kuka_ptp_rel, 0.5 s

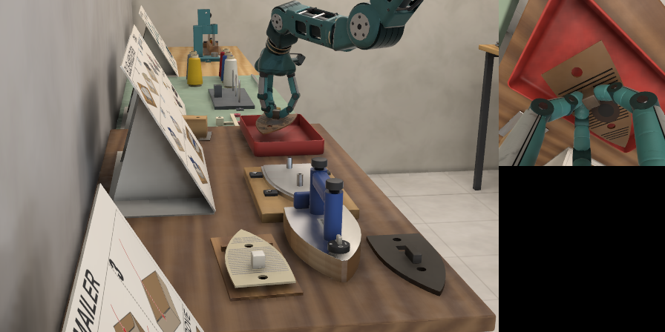R joints 48 32 64 -13 -58 -155, 441 -415 66, 6 1 -100, -36 93 -1, 8, tips 0 -5 153, 22 13 151, -5 3 154. Torso joints 786. Base. Camera 343 1303 452, 8 -95 -29, -100 -9 0

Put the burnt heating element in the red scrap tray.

PTP_REL {A1 0.23, A2 0.40, A3 -8.40, A4 -1.24, A5 7.84, A6 2.08}
GRIP(17.2)
